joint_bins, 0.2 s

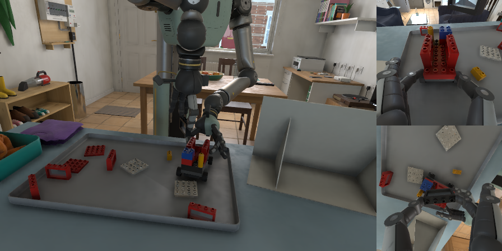R joints 101 54 -115 111 -72 1 -20, 474 -297 177, -1 0 -100, -97 25 1, 56, tips 0 -38 144, 23 89 140, 0 37 146, -23 79 145. L joints 17 11 -76 89 16 -26 108, 451 -214 49, 60 -67 -44, -77 -64 -7, 58, tips 0 40 145, 23 -82 144, 0 -37 147, -23 -84 143. Torso joints 790. Base. Camera 984 -638 410, -76 52 -38, 54 84 6

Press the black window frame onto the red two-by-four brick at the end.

128 122 129 133 127 128 111 84 128 128 128 128 128 128 128 128 128 128 128 128 128 128 128 128 128 128 128 88 128 128 128 128 128 128 128 128 128 128 128 128 128 128 128 128
